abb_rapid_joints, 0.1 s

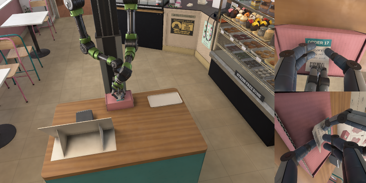R joints -43 2 86 -8 -81 52, 490 24 98, 76 -11 -64, 64 -9 77, 12, tips 0 -15 145, 12 13 146, -12 14 146. L joints -15 15 71 39 -76 100, 545 23 92, 2 0 -100, 2 -100 0, 19, tips 0 18 145, 12 -18 147, -12 -18 147. Torso joints 782. Base. Camera 1808 10 1123, -78 10 -62, 16 99 -4
T_ROB_R: MoveAbsJ [-42.7,1.6,85.7,-7.9,-81.2,51.6], vmax, fine, tool0;
T_ROB_R: g_MoveTo 11.7;
T_ROB_R: Set_thumb [0.0,-15.5,145.0];
T_ROB_R: Set_index [11.5,13.1,146.4];
T_ROB_R: Set_middle [-11.5,13.5,146.4];
T_ROB_L: MoveAbsJ [-15.4,15.5,71.2,39.1,-75.9,100.0], vmax, fine, tool0;
T_ROB_L: g_MoveTo 18.9;
T_ROB_L: Set_thumb [0.0,18.0,145.1];
T_ROB_L: Set_index [11.5,-17.8,146.6];
T_ROB_L: Set_middle [-11.5,-18.2,146.8];
Set_torso [781.5];
Set_base [0.0,0.0,0.0];

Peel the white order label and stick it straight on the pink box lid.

T_ROB_R: MoveAbsJ [-42.5,1.9,85.8,-7.2,-82.0,51.2], vmax, fine, tool0;
T_ROB_R: g_MoveTo 15.2;
T_ROB_R: Set_thumb [0.0,-17.8,145.6];
T_ROB_R: Set_index [11.5,13.6,146.4];
T_ROB_R: Set_middle [-11.5,13.9,146.4];
T_ROB_L: MoveAbsJ [-15.5,15.8,69.3,38.9,-74.9,99.5], vmax, fine, tool0;
T_ROB_L: g_MoveTo 23.1;
T_ROB_L: Set_thumb [0.0,22.4,147.0];
T_ROB_L: Set_index [11.5,-17.9,146.7];
T_ROB_L: Set_middle [-11.5,-16.8,147.4];
Set_base [0.0,0.2,0.0];
